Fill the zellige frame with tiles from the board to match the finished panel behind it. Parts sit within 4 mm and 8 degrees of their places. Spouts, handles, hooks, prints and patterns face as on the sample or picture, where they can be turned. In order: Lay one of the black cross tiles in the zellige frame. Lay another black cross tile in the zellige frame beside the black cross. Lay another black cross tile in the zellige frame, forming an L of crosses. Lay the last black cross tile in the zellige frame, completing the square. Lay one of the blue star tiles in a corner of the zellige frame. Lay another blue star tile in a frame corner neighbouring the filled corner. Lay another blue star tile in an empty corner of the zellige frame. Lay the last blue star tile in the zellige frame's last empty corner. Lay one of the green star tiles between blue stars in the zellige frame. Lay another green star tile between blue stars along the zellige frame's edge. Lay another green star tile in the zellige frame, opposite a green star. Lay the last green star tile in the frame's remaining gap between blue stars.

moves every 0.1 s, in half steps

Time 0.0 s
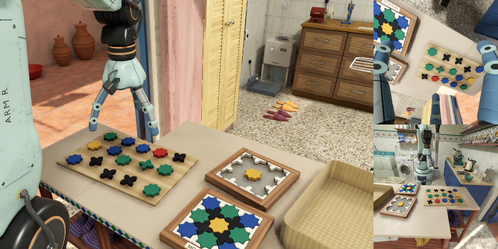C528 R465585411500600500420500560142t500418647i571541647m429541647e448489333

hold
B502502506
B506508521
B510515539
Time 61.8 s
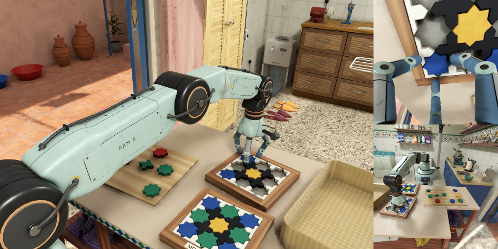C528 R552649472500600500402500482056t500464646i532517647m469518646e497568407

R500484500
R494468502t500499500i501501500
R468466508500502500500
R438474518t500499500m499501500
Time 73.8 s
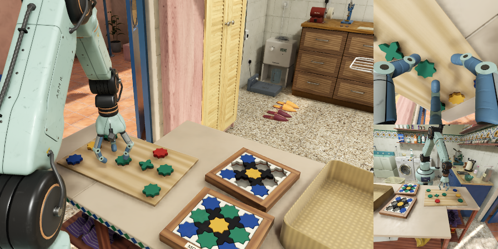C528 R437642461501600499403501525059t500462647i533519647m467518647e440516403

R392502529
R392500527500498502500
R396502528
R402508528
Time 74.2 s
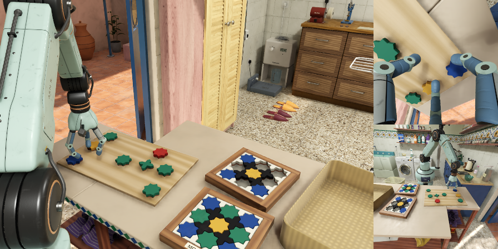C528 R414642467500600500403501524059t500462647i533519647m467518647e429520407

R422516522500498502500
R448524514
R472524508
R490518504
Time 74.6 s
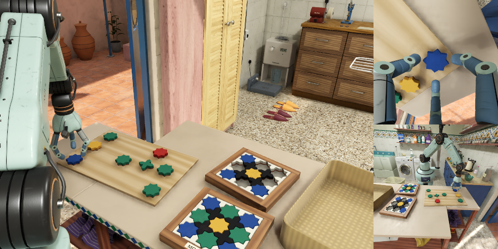C528 R402647471500600499403500523059t500462647i533519647m467518647e422526411

R498510502
hold
hold
hold
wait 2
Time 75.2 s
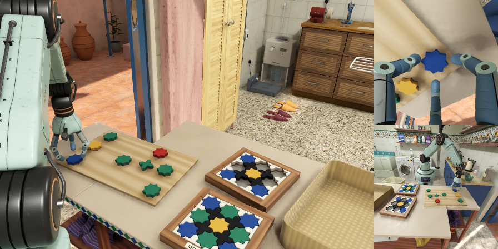C528 R401648471500600500403500523059t500462647i533519647m467518647e422527411

R500504500
R500510500
R500522500
R500530500
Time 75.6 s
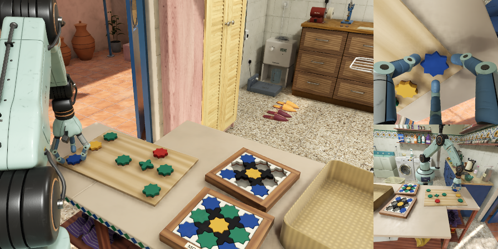C528 R401650471500600500403500523059t500462647i533519647m467518647e422528412

R500520500
R500506500
hold
hold
Rt500513500i489494500m511494500
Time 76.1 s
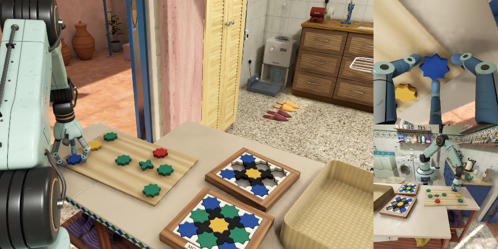C528 R401653471500600500403500523059t500462647i533519647m467518647e422529413

hold
Rt500513499i489493499m511494499
Rt500503498i497497498m504498498
Rt500504497i494496497m506496497
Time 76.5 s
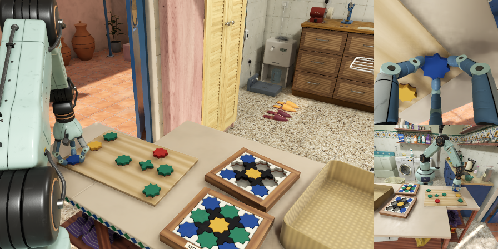C528 R401653471500600500403500523045t500470647i527516647m473516647e422529413

hold
R500492500i495497498
R500474500m505496498
R512458498
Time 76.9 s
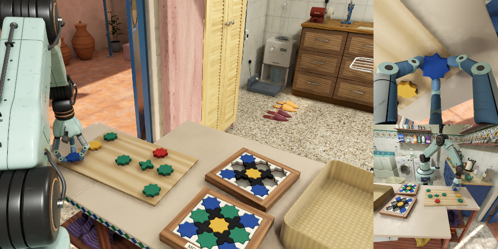C528 R401649471500600500403500523045t500470647i526516647m474515647e422528412

R538450496
R566460492
R590476490500502498500
R604490488
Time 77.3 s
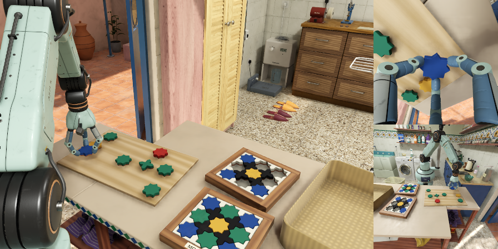C528 R414643470500600500403500523045t500470647i526516647m474515647e429521408

R608496489500502500500
R608500487500502500500
R606500486
R606500488500502498500
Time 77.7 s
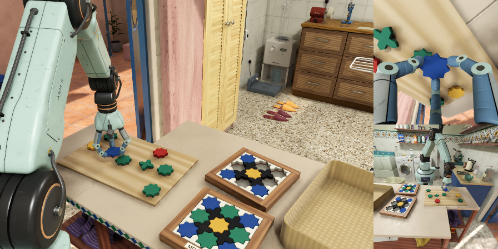C528 R440642467500600500403500525045t500470647i526516647m474515647e441519406

R608500489
R608500489500502500500i496496498m504495498
R608498487
R608498487500502498500
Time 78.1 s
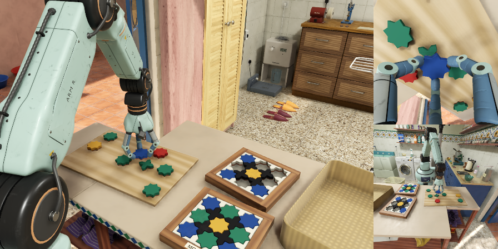C528 R461642464499600500403499526045t500469647i526515646m473515647e452518404

R606500488
R606500486500502498500
R606500486
R608500487500502500500
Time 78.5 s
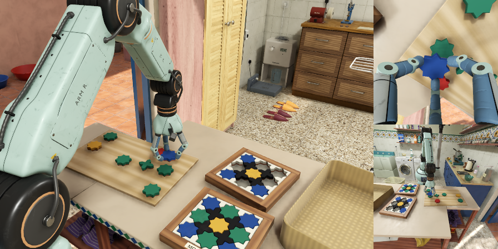C528 R487642461500600500404500527045t500469647i526515646m473514647e462520402

R608500489500504500500
R608500487
R606500486500502498500
R606498488500502498500
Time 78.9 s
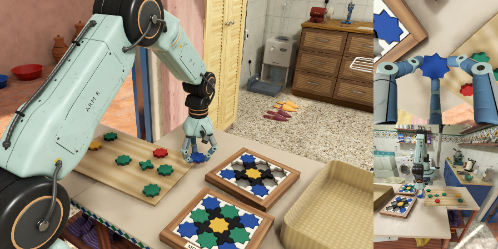C528 R510642459499600500404499529045t500469647i526515646m473514647e474525401

R604500486
R608500487500502498500
R606500486
R608500487500502498500
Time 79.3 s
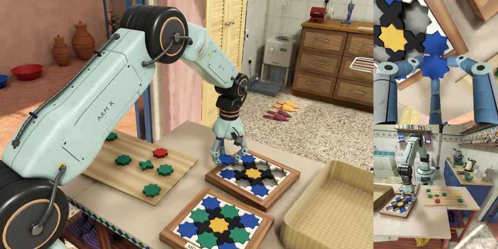C528 R533642456500600500405500530045t500469647i526515646m473514647e485532400

R606500486
R606500486500502500500
R606500486
R602502488500502498500
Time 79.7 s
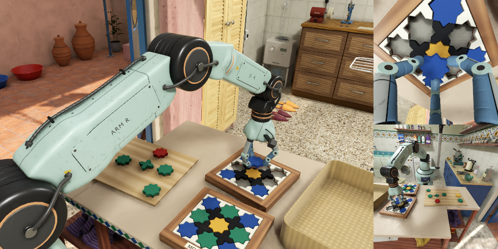C528 R556642453499600500405499532045t500469647i526515646m473514647e497545399

R596506488
R578510490502502498500i497496499
R556518494
R532518496
